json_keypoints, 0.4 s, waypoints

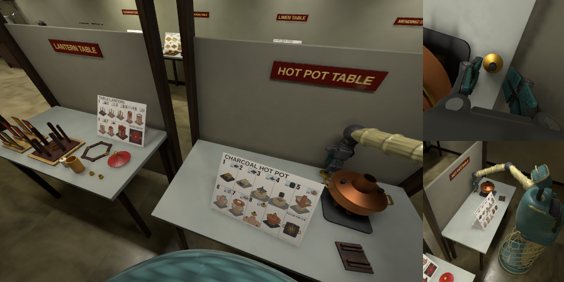R 895 -452 90, -1 0 -100, 100 -6 -1, 54. Base. Camera 131 23 811, 71 22 -67, 29 -96 0
{"arm": {"points": [896.2, -451.4, 210.3, 858.0, -449.7, 90.6, 932.3, -453.8, 90.0]}, "base": [0.0, 0.0, 0.000]}

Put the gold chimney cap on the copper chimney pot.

{"arm": {"points": [892.9, -452.3, 163.3, 865.1, -450.6, 43.3, 920.5, -453.7, 43.3]}}
